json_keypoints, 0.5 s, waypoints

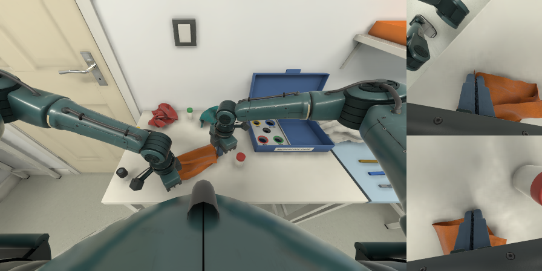R 441 -69 13, -1 2 -100, -87 -49 0, 2. L 310 113 13, 0 0 -100, 84 54 0, 2. Base. Head 0 48. Camera 108 0 489, 67 0 -74, 0 -100 0
{"right": {"points": [441.9, -71.6, 133.2, 450.2, -64.1, 13.2, 431.3, -74.8, 13.2]}, "left": {"points": [309.7, 112.9, 133.3, 319.4, 118.5, 13.3, 300.9, 106.5, 13.3]}, "base": [0.0, 0.0, 0.000], "head": [0.000, 0.838]}

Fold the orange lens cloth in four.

{"right": {"points": [441.0, -72.6, 145.2, 448.4, -65.3, 25.2, 431.1, -75.5, 25.2]}, "left": {"points": [310.0, 113.7, 145.3, 318.5, 118.9, 25.3, 301.7, 108.0, 25.3]}, "base": [-0.2, 0.2, 0.000], "head": [-0.002, 0.836]}
